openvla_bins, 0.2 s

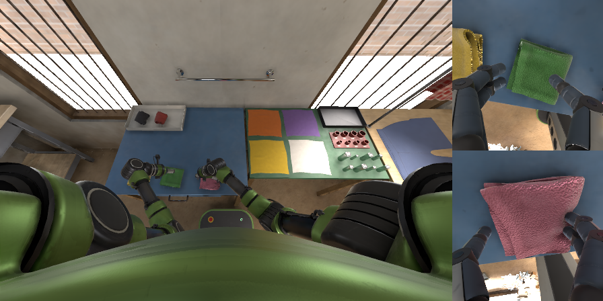R -112 176 938, 3 45 89, 100 6 -6, 111, tips 0 -66 146, 12 63 147, -12 62 147. L -363 128 890, -10 21 97, 99 -1 10, 65, tips 0 42 145, 12 -40 146, -12 -40 146. Base. Head 0 63. Camera 1705, 0 -45 -89

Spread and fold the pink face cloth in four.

128 125 123 128 128 128 223 128 129 128 128 128 128 128 128 128 128 128 128 128 128 128 131 128 128 128 128 128 128 128 128 128 128 128 128 128 128
